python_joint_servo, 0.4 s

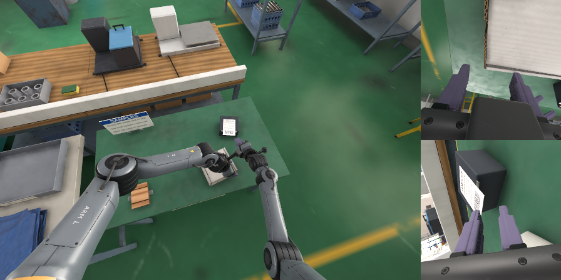R joints 7 -5 7 72 -21 -26 -107, 621 -157 900, 78 30 -55, -47 -30 -83, 26. L joints 62 7 -103 71 -38 -14 -105, 466 -113 906, 13 -43 -89, 94 35 -3, 62. Torso joints 600. Base. Head 0 63. Camera 223 0 1713, 45 0 -89, 0 -100 0
right.servo_j([0.129, -0.083, 0.116, 1.257, -0.371, -0.446, -1.869])
right.gripper.move(0.026)
left.servo_j([1.088, 0.114, -1.799, 1.234, -0.663, -0.240, -1.828])
left.gripper.move(0.062)
torso.move(0.600)
base.move(0.000, 0.000, 0.000)
head.move(0.000, 1.099)

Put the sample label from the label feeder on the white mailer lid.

right.servo_j([0.138, -0.088, 0.174, 1.103, -0.474, -0.040, -1.840])
left.servo_j([1.088, 0.114, -1.799, 1.235, -0.663, -0.241, -1.828])
head.move(-0.001, 1.099)
